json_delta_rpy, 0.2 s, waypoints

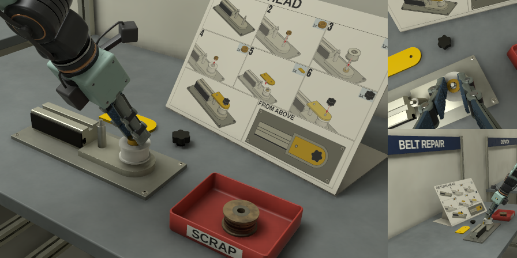R 480 -50 82, 54 -5 -84, -11 -99 -1, 22. Camera -69 -547 504, 72 49 -49, 58 -81 5

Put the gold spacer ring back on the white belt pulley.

{"arm": {"position": {"x": 0.0, "y": 0.1, "z": -1.0}, "rotation": {"roll": -0.4, "pitch": 0.3, "yaw": 0.0}, "grip": 0.28}}
